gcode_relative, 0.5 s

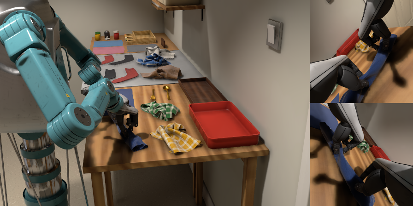R 346 -101 37, 0 0 -100, 87 50 0, 0, tips 15 36 124, 17 51 125, 6 45 63. L 325 17 36, 0 0 -100, -98 20 0, 0, tips 16 -36 125, 17 -51 125, 7 -45 62. Base. Camera 240 -1253 603, 17 92 -37, 98 -19 -3

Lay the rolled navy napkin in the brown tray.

T1 G91 G1 X0.5 Y0.0 Z10.6
T1 M100 (thumb) 0.3 1.0 -0.5
T1 M100 (index) 0.7 -2.3 -0.6
T2 G91 G1 X0.1 Y-0.1 Z10.9
